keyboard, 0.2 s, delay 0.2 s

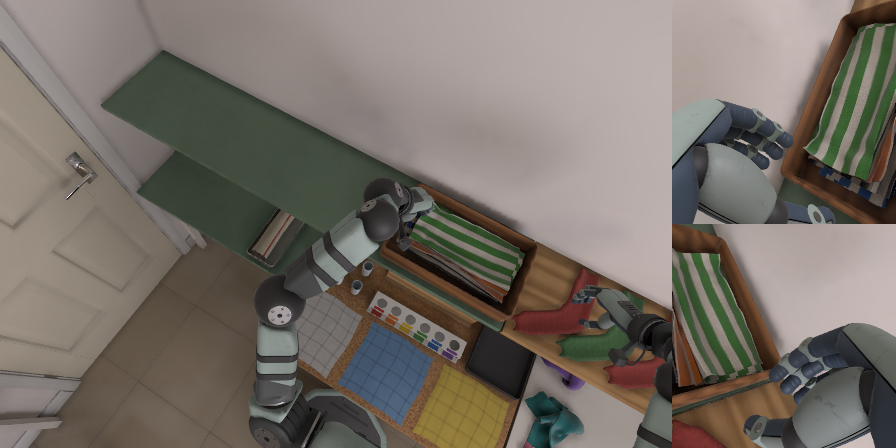R 553 765 172, -14 99 6, -3 -7 100, 30, tips 13 18 104, 17 60 105, 3 61 105, -11 61 102. L 217 770 377, 4 100 2, -86 5 -51, 53, tips 13 -7 105, 18 -72 105, 3 -72 105, -11 -73 102. Base. Camera 1431, 5 91 42, 100 -6 0

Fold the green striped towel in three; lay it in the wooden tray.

esc
